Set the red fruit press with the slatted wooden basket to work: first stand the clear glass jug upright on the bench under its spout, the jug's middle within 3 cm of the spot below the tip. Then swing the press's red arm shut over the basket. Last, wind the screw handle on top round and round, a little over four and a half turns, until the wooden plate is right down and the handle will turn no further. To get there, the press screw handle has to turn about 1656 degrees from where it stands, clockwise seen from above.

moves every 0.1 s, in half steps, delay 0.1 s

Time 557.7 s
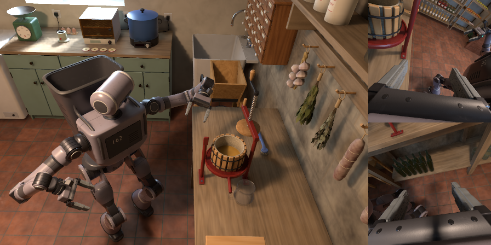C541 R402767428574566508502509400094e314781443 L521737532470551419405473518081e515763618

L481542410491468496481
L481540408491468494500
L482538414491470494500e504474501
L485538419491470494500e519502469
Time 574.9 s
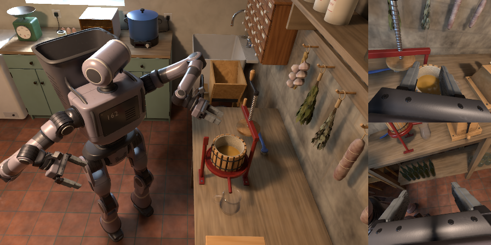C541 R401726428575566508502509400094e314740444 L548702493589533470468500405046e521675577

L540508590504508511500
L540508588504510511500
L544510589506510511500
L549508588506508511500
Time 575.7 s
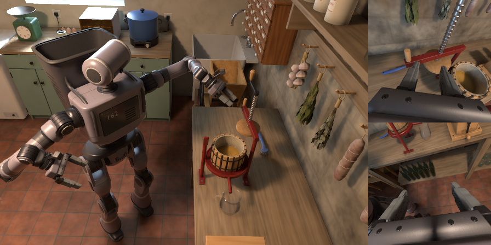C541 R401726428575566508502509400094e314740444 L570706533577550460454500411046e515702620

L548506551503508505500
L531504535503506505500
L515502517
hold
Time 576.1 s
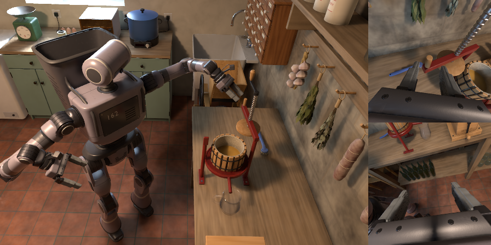C541 R401726428575566508502509400094e314740444 L579707543572554456449499414046e511709625

hold
hold
hold
L500500498
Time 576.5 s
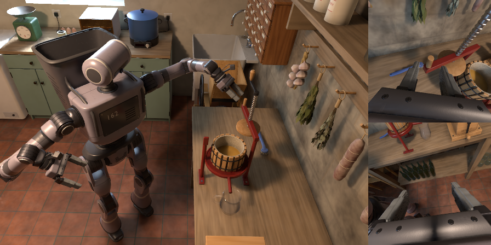C541 R401726428575566508502509400094e314740444 L579707544572554457449500414046e511709626

hold
hold
hold
L514510491
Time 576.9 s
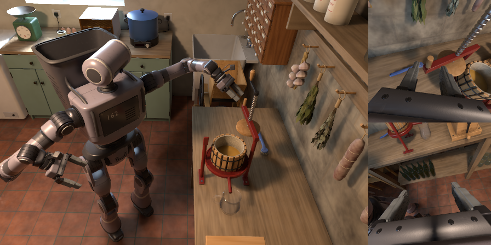C541 R401726428574566508502509400094e314740444 L579707543572554457449500414046e511709625

L530520482
L540522478
L540520478
L535512479
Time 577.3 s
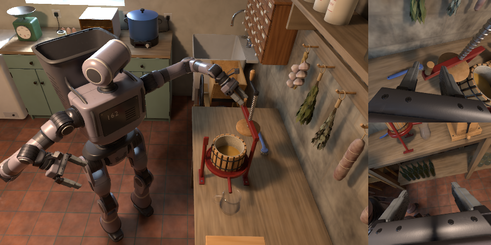C541 R401726428574566508502509400094e314740444 L586711539572554457449500414046e513706623

L528508484
L516504491
hold
hold
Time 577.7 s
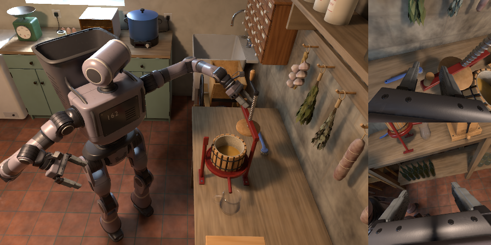C541 R401726428575566508502509400094e314740444 L591713536572554457449500414046e515703619

L498500500500500500467
L500500500
hold
hold
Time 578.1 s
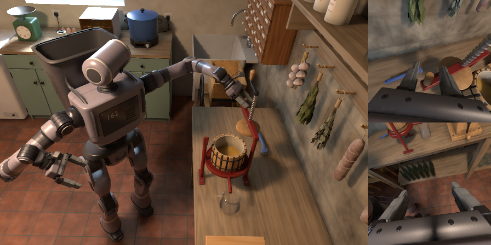C541 R401726428575566508502509400094e314740444 L591713536572554457449500414035e515703619

hold
hold
L498500498
L484500497
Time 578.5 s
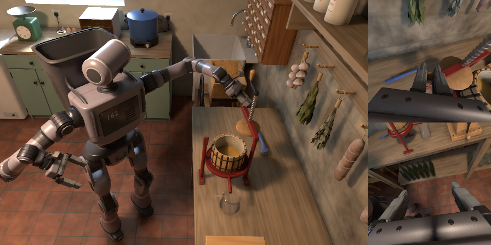C541 R401726428575566508502509400094e314740444 L591713537572554457449500414017e515703619

L465500492
L444500486500500498500
L429500479
L419502468
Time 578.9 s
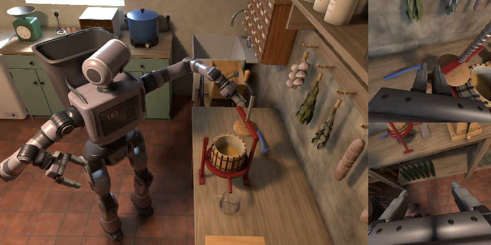C541 R401726428575566508502509400094e314740444 L584713536573554457449500414016e514705621

L413502459
L411502448e510472484
L417502441e516460473
L424502435e521448458
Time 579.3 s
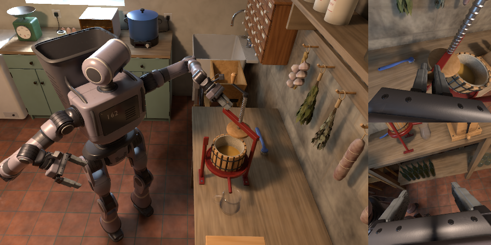C541 R401725428575566508502509400094e314740444 L562713527573554457449500414016e515703620

L430502428
L437500421
L444502416500500500507
L454500410e517434403
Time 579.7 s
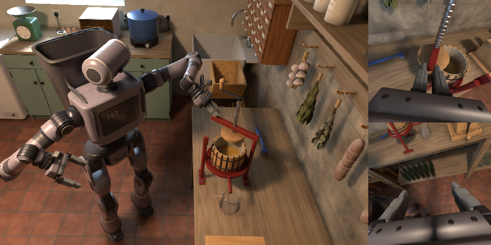C541 R401726428575566508502509400094e314740444 L547713513573554458449500414016e520691609

L461500408e510438398
L471500408e505452401
L479502409500502500500e500464404
L488502422
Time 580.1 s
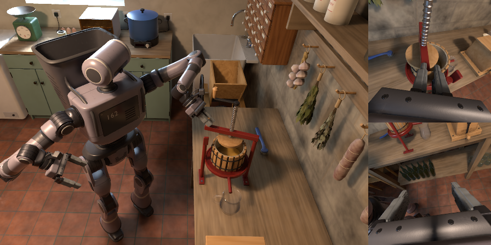C541 R401726428575566508502509400094e314740444 L538713494573554458450500414016e522678587

L495500436
L500500451
R502500500 L502500464
L504500474
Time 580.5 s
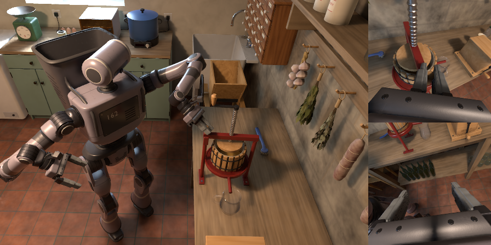C541 R401726428575566508502509400094e314740444 L536713481572555457449500414016e521674572

L504500482
hold
hold
hold
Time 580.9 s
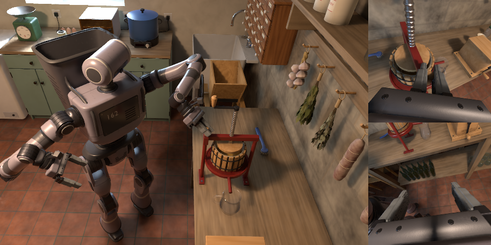C541 R401726428575566508502509400094e314740444 L536713479572555458449500414016e521674569

R526500504500496498500 L503500495500500498532
R553498511499492494500 L502498498
R578496519500490490500 L490488506
R585494522501490488500 L477480513
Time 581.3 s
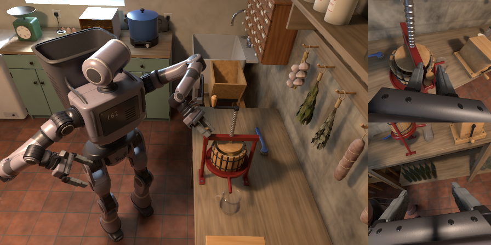C541 R409725429576564511506509401094e314736441 L536712479573554458449501414045e521674569

R556496516500494492500e507464475 L479484512
R519498506499498496500e515512489 L493494505
Re517536496
Re524540495
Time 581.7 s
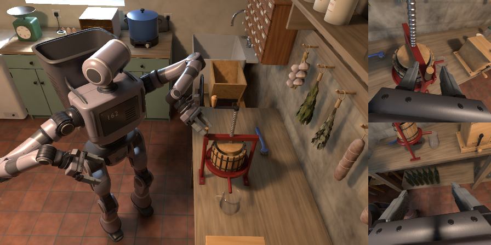C541 R419724432579560514511508401094e316729436 L533710481573554458449501414048e520673570

Re526542495
Re532542495
R507500504500498500466e535538491 L498496502500500500503
R544498514501496494500e533508479 L486468509498500498500
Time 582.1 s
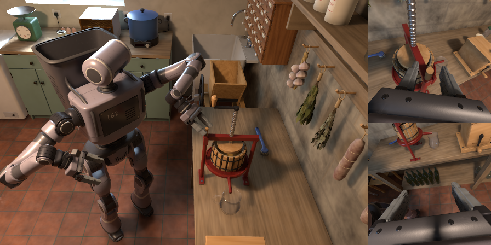C541 R419724432579560514511508401094e322738435 L533710481573554458449501414048e520673570

R582496526501494488500e536482465 L476436517495500495500e484470519
R597496535501494486500e555490463 L479416520493500492500e478466524
R598496539501494484500 L488408518494500490500e480470524
R599496542502496482500 L495404513494500489500e481474522
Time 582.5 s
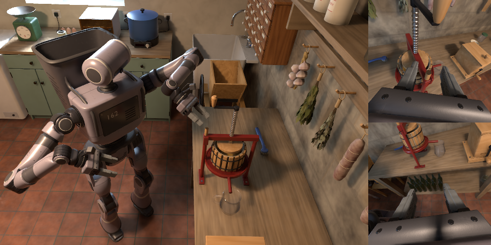C541 R437724438583553518516508402060e332738428 L528695484575549456449500414051e517668574

R599498544502498482500 L499404512494502489500e481478521
R599498546499500484500 L507406508494502489500e484482517
R599496546499500484500 L512412501494504489500e487486512
R597498545502500482500 L513434495495504493500e492490507
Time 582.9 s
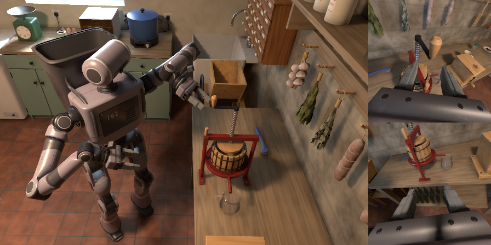C541 R459723448588543520519506402060e353746424 L529674486578540453448500415051e513663578

R596498547502502482500 L510456494497504495500e496492501
R596498547502502482500 L505478495
R596498547500502482500
R594500547500504482500
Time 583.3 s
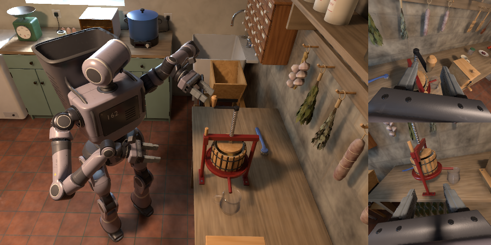C541 R480722458593531520519504402060e375752428 L531666485578537450446501416051e512661579

R594500547501504484500 L500500500
R594500547501502484500
R594498547500502482500e574522563
R592500546500504482500
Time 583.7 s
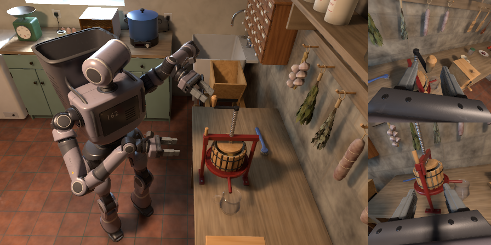C541 R498722468596520518518502402060e393757437 L531666485578537450446501416051e512661579

R587500543501504484500
R569500533501502488500
R547502520500502492500
R523502509
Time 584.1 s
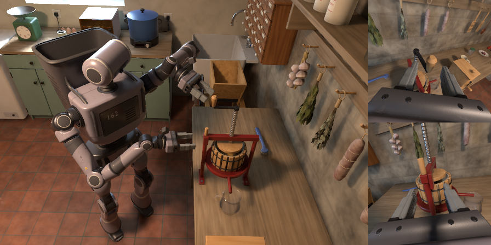C541 R518721478598509517517500401060e406759450 L531666485578537450446501416051e512661579

hold
R500500498500500498500
hold
R500502500
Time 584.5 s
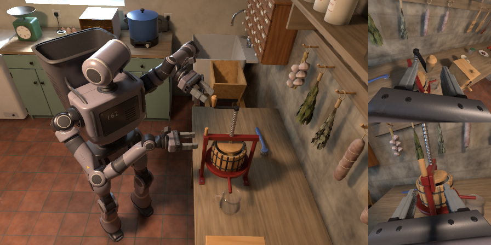C541 R520721478598507516516500401060e408759452 L531666485578537450446501416051e512661579

R502502500500500500492 L502502498500500500491
R518500504 L512506490
R537498508 L525510481
R551498511 L536512475
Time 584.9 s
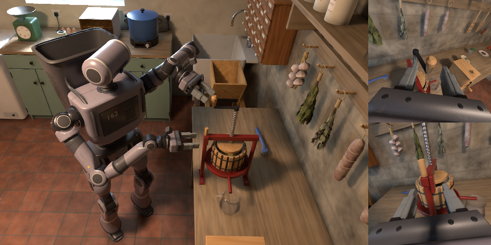C541 R522721479598507516516500401052e409759453 L532666484578537450446501416051e512661578

R555498512 L538510473
R549498511 L531508478
R537498508500500498500 L524504485
R520498504 L512502490
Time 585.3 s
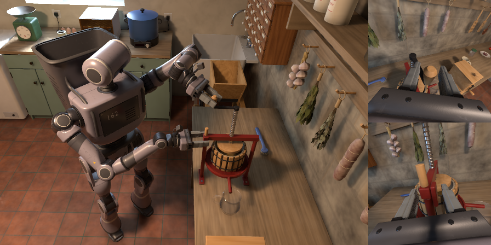C541 R534720481598507516517500401052e417753457 L540669479578537450446501416042e514663575

hold
hold
R498500500500500500460 L500498502500500500480
R500502498500500500460
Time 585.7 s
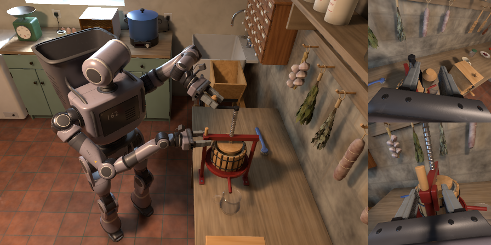C541 R535720482598506517517500401052e419752458 L541669478578537450446501416042e514664574

R500502498500500500460
L500500500
hold
R501500496500502500462
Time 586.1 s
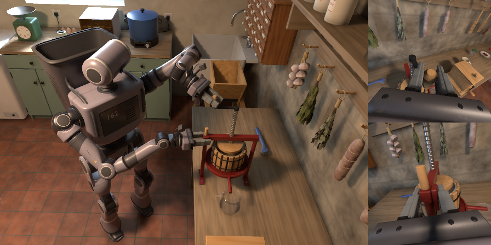C541 R535720482598506517517500401038e418752458 L541669478578537450446501416028e514664574

hold
hold
hold
hold
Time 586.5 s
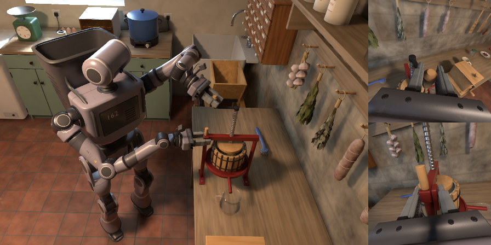C541 R535720482598506517517500401038e418752458 L541668478578537450446501416028e514664574

hold
hold
hold
hold
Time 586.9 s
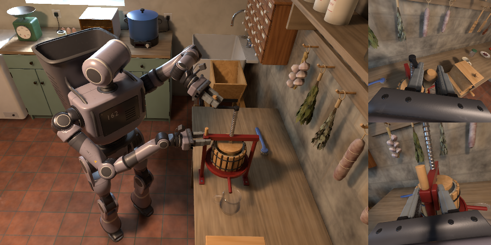C541 R535720482598506517517500401038e418752458 L541668478578537450446501416028e514664574

hold
hold
hold
hold
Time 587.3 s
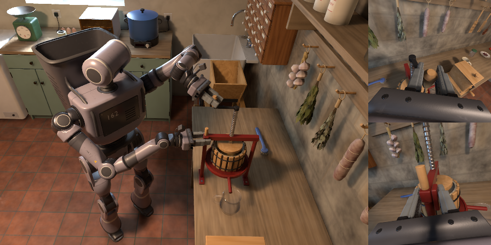C541 R535720482598506517517500401038e418752458 L541668478578537450446501416028e514664574

hold
hold
hold
hold
